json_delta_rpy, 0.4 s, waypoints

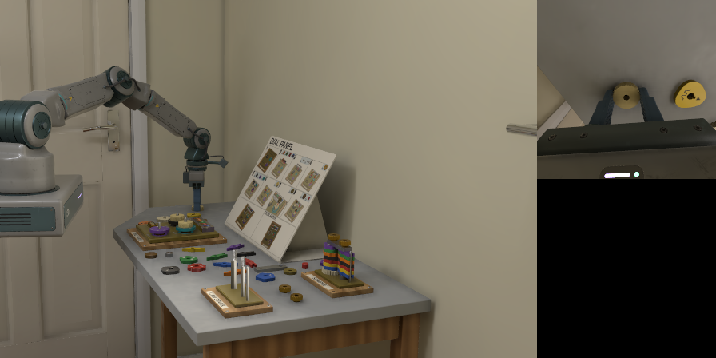R 491 512 14, 0 -1 -100, -5 -100 1, 37. Base. Camera 448 -1768 513, 12 98 -18, 99 -12 1

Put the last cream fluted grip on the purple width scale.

{"arm": {"position": {"x": -5.3, "y": -20.8, "z": 22.4}, "rotation": {"roll": 0.1, "pitch": 0.0, "yaw": 0.0}, "grip": 0.25}}
